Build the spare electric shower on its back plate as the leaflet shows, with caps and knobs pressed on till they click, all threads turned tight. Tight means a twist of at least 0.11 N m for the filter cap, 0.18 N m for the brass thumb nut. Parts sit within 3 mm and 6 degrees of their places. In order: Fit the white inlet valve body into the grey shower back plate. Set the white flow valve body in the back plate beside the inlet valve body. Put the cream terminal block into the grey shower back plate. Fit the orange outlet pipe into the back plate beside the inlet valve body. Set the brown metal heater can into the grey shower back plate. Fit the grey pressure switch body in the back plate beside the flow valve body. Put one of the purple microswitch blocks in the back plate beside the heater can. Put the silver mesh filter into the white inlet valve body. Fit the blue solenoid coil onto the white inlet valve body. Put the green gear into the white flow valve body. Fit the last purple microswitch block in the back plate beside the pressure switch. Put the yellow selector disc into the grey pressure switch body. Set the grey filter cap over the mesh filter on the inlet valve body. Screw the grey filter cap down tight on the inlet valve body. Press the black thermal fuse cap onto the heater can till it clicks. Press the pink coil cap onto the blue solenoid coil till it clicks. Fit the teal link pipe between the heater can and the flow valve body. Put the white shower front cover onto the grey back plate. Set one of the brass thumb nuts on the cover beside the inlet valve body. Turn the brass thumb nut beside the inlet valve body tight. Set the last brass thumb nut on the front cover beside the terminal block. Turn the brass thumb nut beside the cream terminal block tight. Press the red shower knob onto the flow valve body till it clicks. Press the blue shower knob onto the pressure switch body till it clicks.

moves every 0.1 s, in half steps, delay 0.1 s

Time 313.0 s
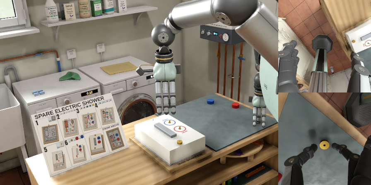C523 R650720650498600497473496404035t500473645i523601631m500525646r477602629e679586617 L515618507500600500504500600126t500576645i523426647m500426647r477426647e554531440

Rt500507500m500494500
Rt500510500m500491500
Rt500502500i500502498m500498500
Rt500506498i500501499m500492498r500497502
Rt500510497i500497502m500485495r500494505
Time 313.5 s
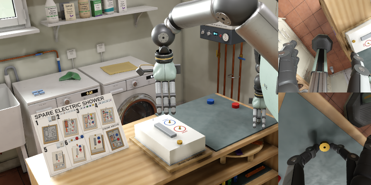C523 R650722650498600497472497404023t500479645i523600632m500520646r477602629e679588618 L515618506500600500504500600126t500576645i523426647m500426647r477426647e554530440

Rt500513496i500494504m500481493r500494505
Rt500512496i500494505r500494505
R497486497t500513496i500496503r500494505
R490464497500502500500i500498501r500493505
R466452494i500498501r500493504e499478498
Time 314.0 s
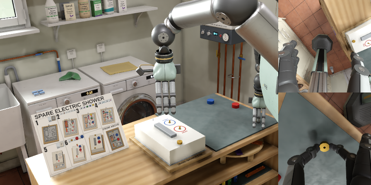C523 R650720650498600497472496404019t500481644i523591639m500517646r477594636e679587618 L515618507500600500504500600126t500576645i523426647m500426647r477426647e554531440

R430450490500504500500r500493504e491486505
R399458486i500496503r500493504e474494522
R384466486500504500500i500495503r500493504e459506534
R375472485498506501500i500496502r500493504e448512543
R374476483i500500499e443522542
